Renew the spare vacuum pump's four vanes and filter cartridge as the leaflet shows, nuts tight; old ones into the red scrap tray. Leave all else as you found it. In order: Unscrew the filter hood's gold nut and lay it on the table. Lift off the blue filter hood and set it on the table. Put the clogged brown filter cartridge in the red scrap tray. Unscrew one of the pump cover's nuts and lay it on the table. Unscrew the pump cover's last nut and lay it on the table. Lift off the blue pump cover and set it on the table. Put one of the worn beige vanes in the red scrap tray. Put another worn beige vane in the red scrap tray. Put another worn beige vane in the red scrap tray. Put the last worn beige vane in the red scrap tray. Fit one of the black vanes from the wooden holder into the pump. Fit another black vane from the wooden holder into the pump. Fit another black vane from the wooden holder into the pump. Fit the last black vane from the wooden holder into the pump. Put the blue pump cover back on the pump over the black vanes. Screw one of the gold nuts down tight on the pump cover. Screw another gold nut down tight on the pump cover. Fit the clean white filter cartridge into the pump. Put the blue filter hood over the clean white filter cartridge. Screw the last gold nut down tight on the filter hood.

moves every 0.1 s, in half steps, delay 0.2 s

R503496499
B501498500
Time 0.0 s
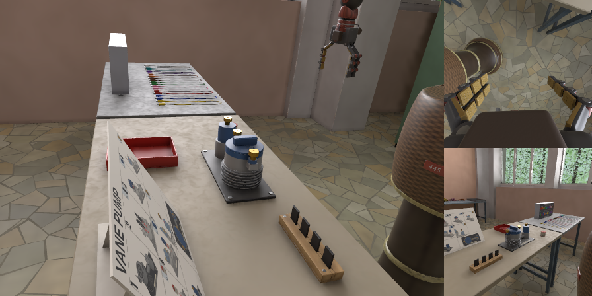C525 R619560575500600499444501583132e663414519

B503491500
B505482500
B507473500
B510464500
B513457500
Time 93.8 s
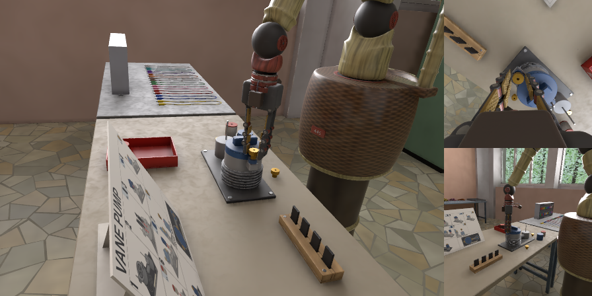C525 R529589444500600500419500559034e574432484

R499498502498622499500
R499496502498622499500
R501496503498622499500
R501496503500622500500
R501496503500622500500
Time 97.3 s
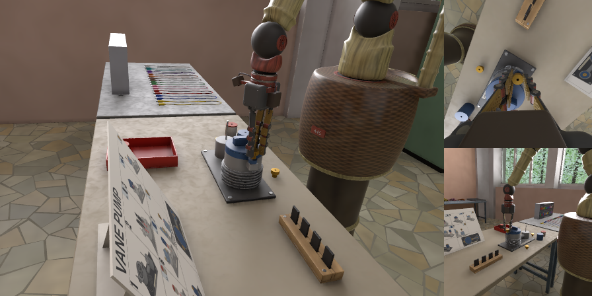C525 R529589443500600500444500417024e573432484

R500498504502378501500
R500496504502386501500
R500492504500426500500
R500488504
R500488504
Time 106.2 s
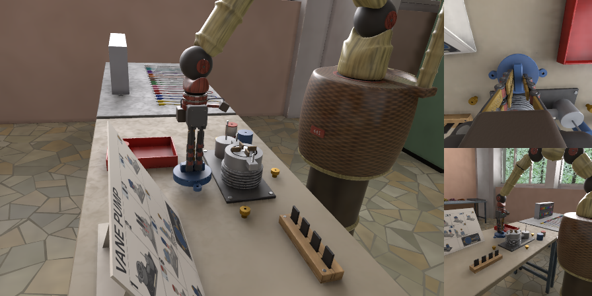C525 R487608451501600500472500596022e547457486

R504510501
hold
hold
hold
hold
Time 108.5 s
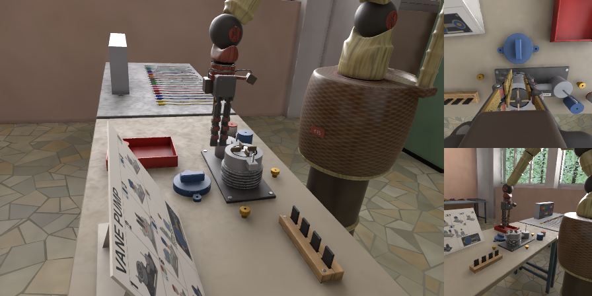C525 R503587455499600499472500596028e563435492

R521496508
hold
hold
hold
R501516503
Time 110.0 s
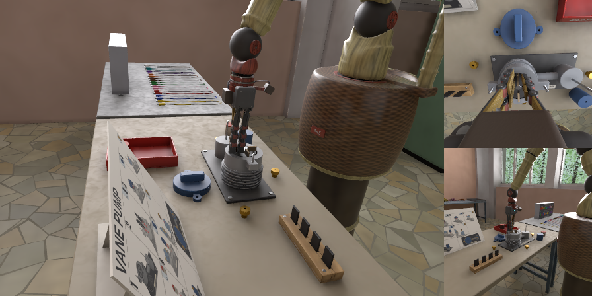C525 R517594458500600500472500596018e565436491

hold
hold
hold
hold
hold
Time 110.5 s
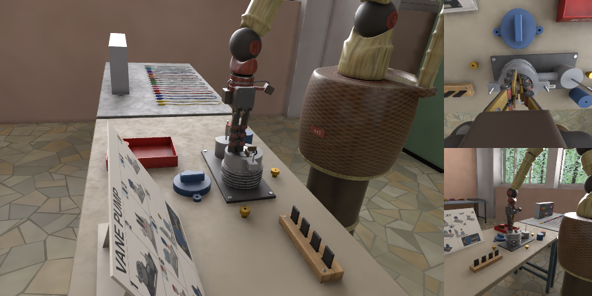C525 R517594458500600500472500596005e565436491

hold
R501476503
R501452503
R501432503
R498428506
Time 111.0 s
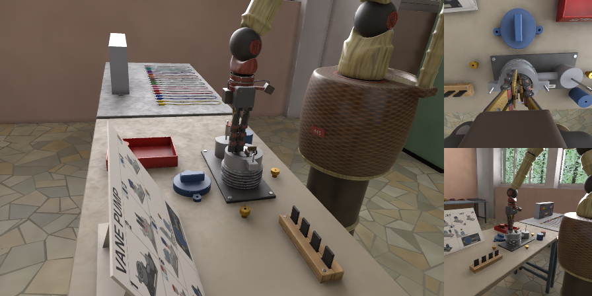C525 R517593458500600500472500596004e565435491

R475428516
R448438529
R419470543
R400502553500500500500
R393522559
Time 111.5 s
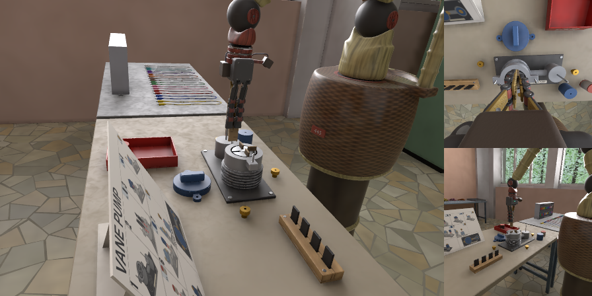C525 R512575461500600500472500596004e570426498

R391520559
R395520560
R396518558
R396520558
R394520557
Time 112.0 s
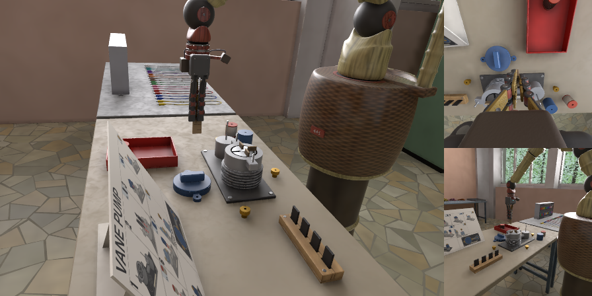C525 R484579475501600500472501596004e554436504

R394522557
R395522556
R397524554
R402532552
R432558538
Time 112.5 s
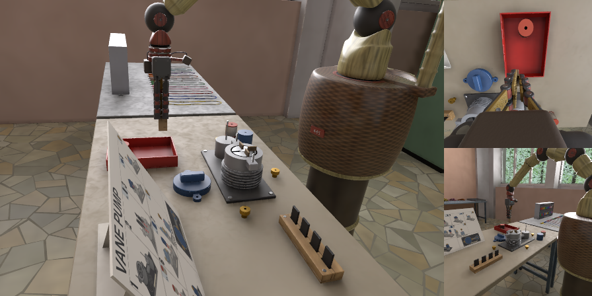C525 R455586490501600499472501596004e537452511

R464586520
R490588505
R501570498
R505546498
R505530498
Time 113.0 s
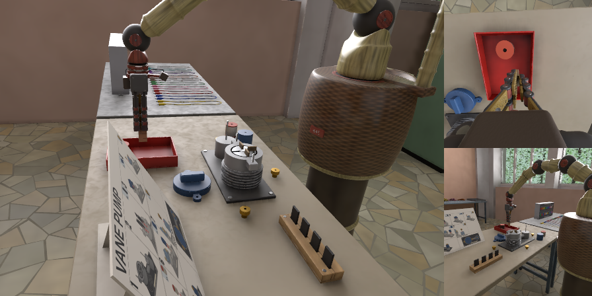C525 R439603499501600500472501596004e525474515

R503512499
R503502499
hold
hold
hold
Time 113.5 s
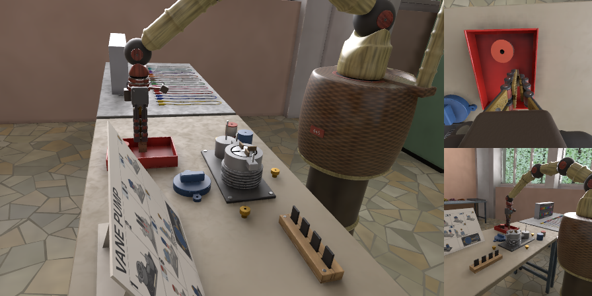C525 R439611498500600500472500596004e524479515

hold
R506496496
R508496497
hold
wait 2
R503496499500500500512
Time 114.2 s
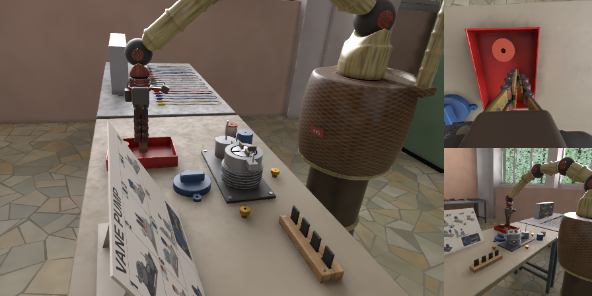C525 R440611498500600500471500596004e524479514

hold
hold
hold
hold
hold
R502488501
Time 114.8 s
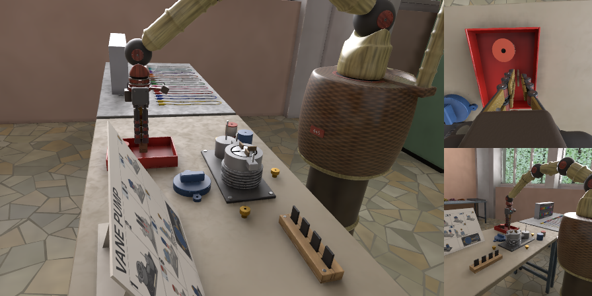C525 R440611498500600500471500596018e524479514

R502470501
R512448496
R540432486
R570434476
R591448465
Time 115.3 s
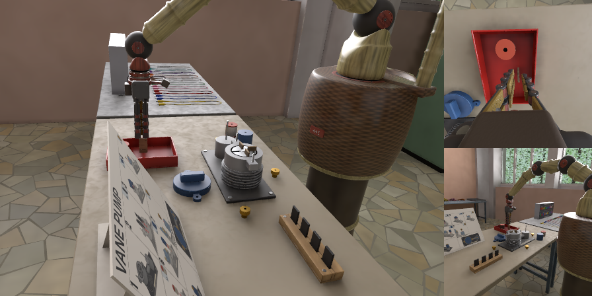C525 R441604497500600500472500596018e525474514

R606464460
R609472457
R608472458
R608472458
R609472457
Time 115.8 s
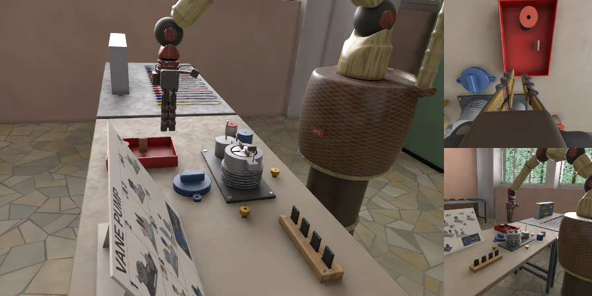C525 R466593488499600500471500596018e539452510

R611472457
R611472457
R608474458
R608478458
R608482458
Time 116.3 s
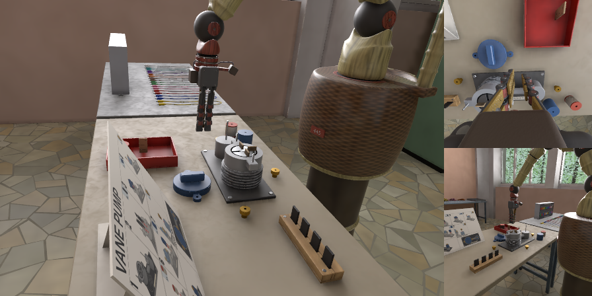C525 R495586476499600500471500596018e555436504

R611488457
R611492457
R601506462
R573532473
R543550484
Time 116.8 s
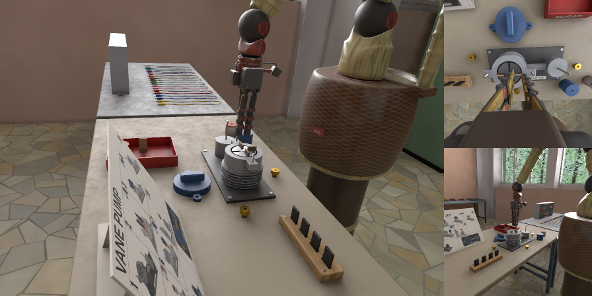C525 R524583465499600500472499596018e572427498

R515548495
R502534501498500499482
hold
R503500503
hold
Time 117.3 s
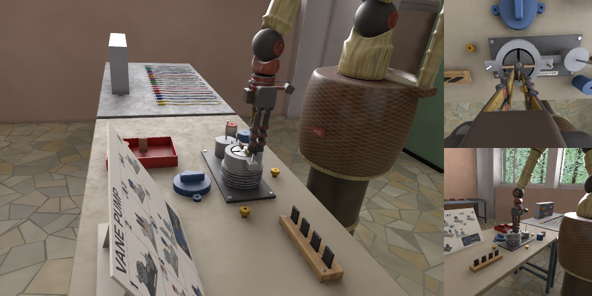C525 R531594462500600500472500596018e572432492

hold
hold
hold
hold
hold
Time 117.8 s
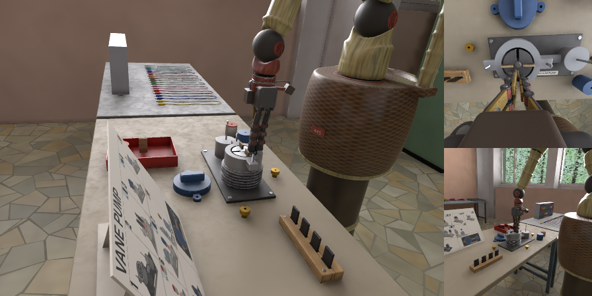C525 R532594462500600500472500596005e572432492

hold
R500476500
R500452500
R502430501498498499500
R497422503498496499500
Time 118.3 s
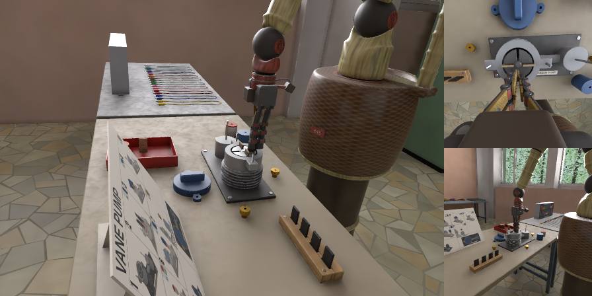C525 R531591462500600500472500596004e572431492

R472422511500488500500
R441432520500478500500
R406460526501474498500
R387492531503474499500
R380512533502474501500
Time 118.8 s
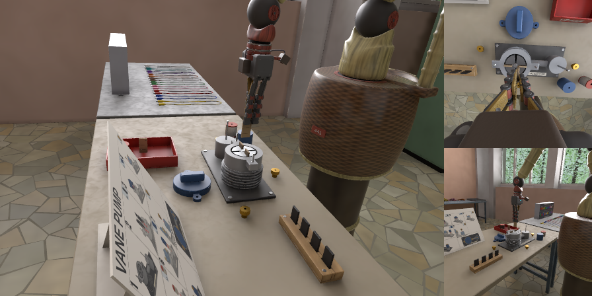C525 R523573464500600499461501592004e578421500

R382520533501474503500
R384522534500474504500
R384524534500474504500
R384524534499474502500
R384528534499474502500
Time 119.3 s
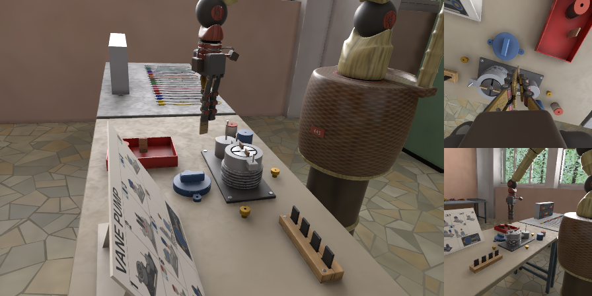C525 R492578472501600500440501580004e560431502

R383528532500474504500
R383528532500474504500
R385528530501472503500
R392534529501472503500
R421562521500474504500
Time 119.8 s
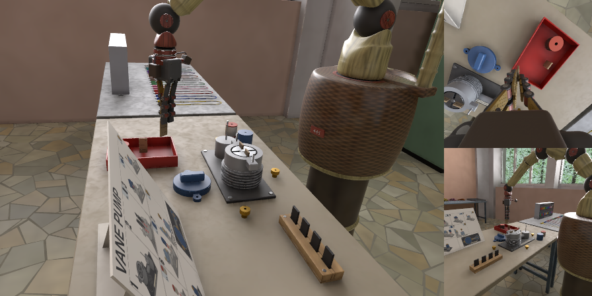C525 R463585480501600500424501565004e541449506

R457588511500478504500
R488592504500486504500
R500572500
R503548497
R505530498
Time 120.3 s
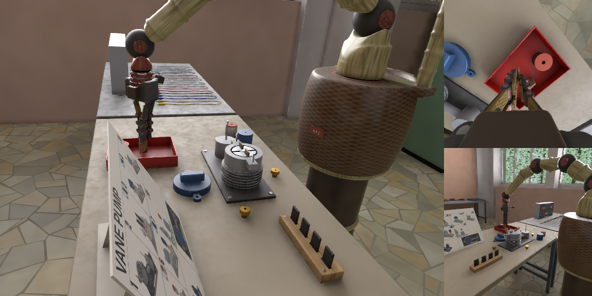C525 R445603485501600500412501548004e528471507

R503514499
hold
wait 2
R504498500500500500512
hold
hold
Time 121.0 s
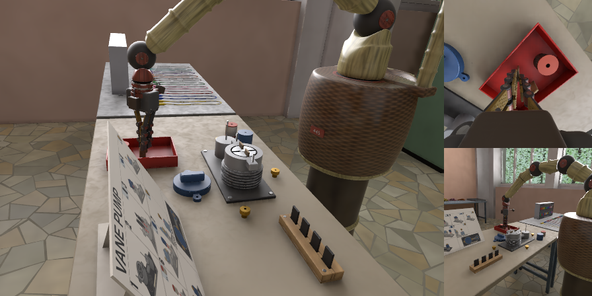C525 R445611484500600500412500548004e527477507

hold
hold
hold
R503482499
R504460500500498500500
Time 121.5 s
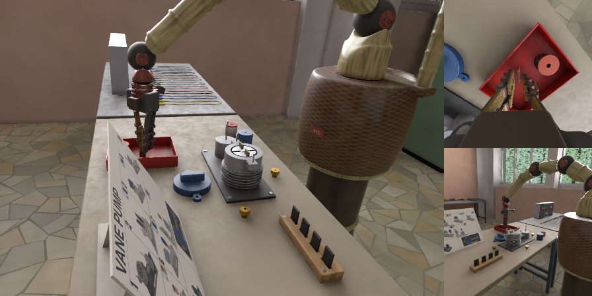C525 R445611484500600500412500548018e527477507

R521438495500490500500
R556430489500480500500
R589434481500472500500
R610448476500470500500
R620462472501468498500
